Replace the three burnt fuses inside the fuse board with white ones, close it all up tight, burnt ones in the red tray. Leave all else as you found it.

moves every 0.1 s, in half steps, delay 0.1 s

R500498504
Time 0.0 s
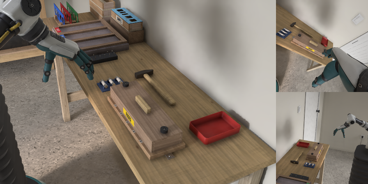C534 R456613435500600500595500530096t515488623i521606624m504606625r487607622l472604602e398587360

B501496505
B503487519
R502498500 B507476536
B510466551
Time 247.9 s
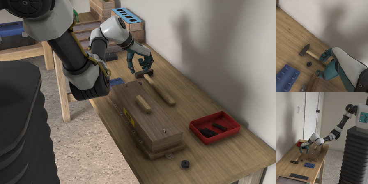C534 R506657525500600500590500543036t515522624i524572625m506572625r490540566l478539560e469613434

R497544524
R498536504
R500522498
hold
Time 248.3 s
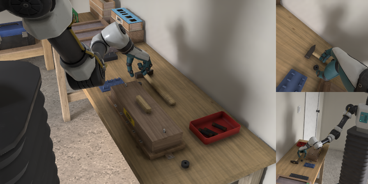C534 R506666528500600500590500544036t515522624i524572625m506572625r490540566l478539560e467611438

hold
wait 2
R500496496
R500496494
hold
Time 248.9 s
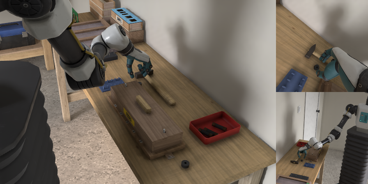C534 R506666528500600501590500543036t515522624i524572625m506572625r490540566l478539560e467611437

R500496496
hold
hold
R500502498
R502512498
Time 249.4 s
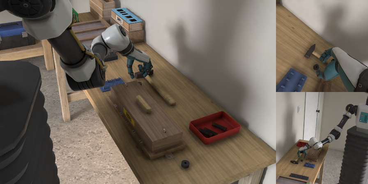C534 R506666527500600501590500543036t515522624i524572625m506572625r490540566l478539560e468611437

R502522496498500500500
R502530496
R500532496
R498528498
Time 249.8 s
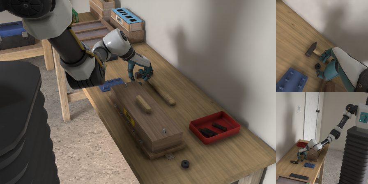C534 R507673527500600499590501543036t515522624i524572625m506572625r490540566l478539560e467610438

R498518498
R498508498
R498502498
hold
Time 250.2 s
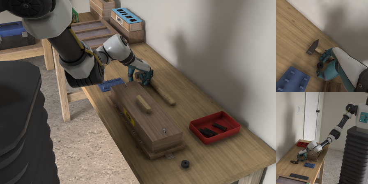C534 R507676527500600500590500543036t515522624i524572625m506572625r490540566l478539560e466610439

hold
hold
Rt500509500i500490500m500495500
hold
Rt500504500i500496500m500495500
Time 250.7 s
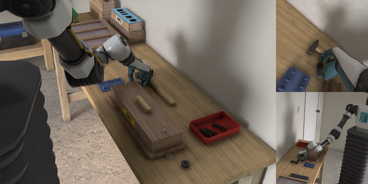C534 R507676527500600500590500543022t515529624i524564625m506568625r490540566l478539560e466610439

Rt500503500i500498500m500495500
Rt500505499i499497500m500497499l500500499
Rt502520494i498489497m500492496r500500498l501500498
Rt503531487i497483494m499487493r500500497l501500497
